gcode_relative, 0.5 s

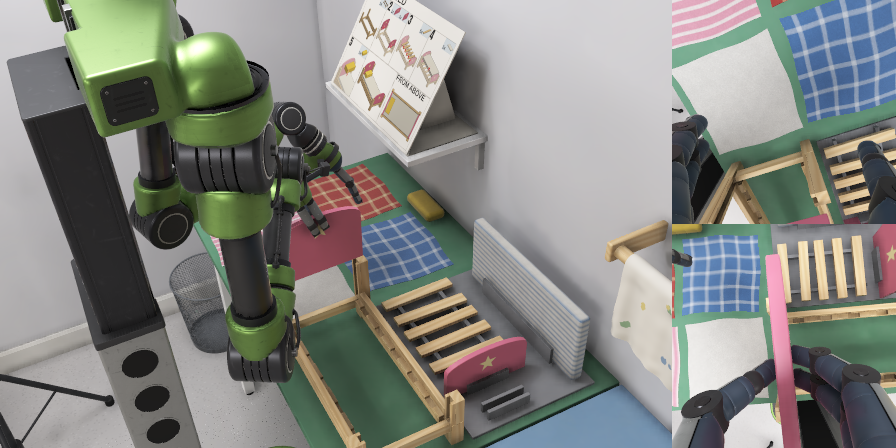R 304 91 312, 34 0 -94, 0 -100 1, 6, tips 0 -12 145, 12 11 147, -12 11 147. L 394 261 235, 0 0 -100, 90 -43 0, 126, tips 0 75 145, 12 -74 147, -12 -74 147. Base. Camera -115 -1121 1292, 28 74 -61, 91 -41 -8

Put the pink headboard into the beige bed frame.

T1 G91 G1 X-4.3 Y7.7 Z-3.2 A0.0 B0.0 C0.0 S0.0
